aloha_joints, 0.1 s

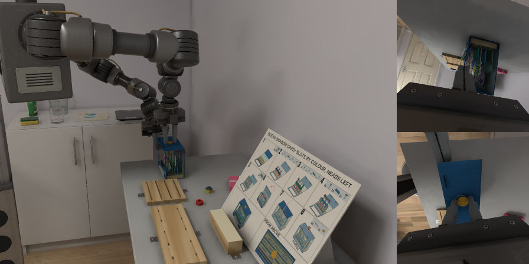R joints 85 6 -109 88 -70 -4 85, 499 -56 132, 1 0 -100, 100 -6 1, 25. L joints 58 26 -89 77 -40 23 34, 484 24 84, -18 -80 -57, 98 -22 -1, 1. Torso joints 872. Base. Camera -68 -1323 602, 46 84 -30, 88 -48 1
[1.013, 0.458, -1.558, 1.351, -0.693, 0.397, 0.588, 0.01, 1.490, 0.109, -1.898, 1.539, -1.227, -0.076, 1.487, 0.23, 0.872, 0.000, 0.000, 0.000]

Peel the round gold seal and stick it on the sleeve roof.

[1.014, 0.454, -1.559, 1.344, -0.697, 0.401, 0.590, 0.00, 1.486, 0.107, -1.900, 1.533, -1.224, -0.077, 1.483, 0.32, 0.872, 0.000, 0.000, 0.000]
